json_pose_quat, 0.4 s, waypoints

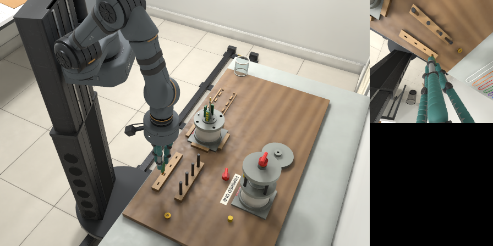R 309 -295 137, -6 2 -100, 86 -51 -6, 17. Base. Camera 482 -1013 1070, -9 69 -72, 99 13 0
{"arm": {"position": [0.309, -0.295, 0.137], "rotation": [0.024, -0.870, -0.492, 0.020], "gripper": 0.017}, "base": [0.000, 0.000, 0.000]}

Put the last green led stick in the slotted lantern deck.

{"arm": {"position": [0.346, -0.264, 0.164], "rotation": [0.017, -0.973, -0.228, 0.020], "gripper": 0.014}}
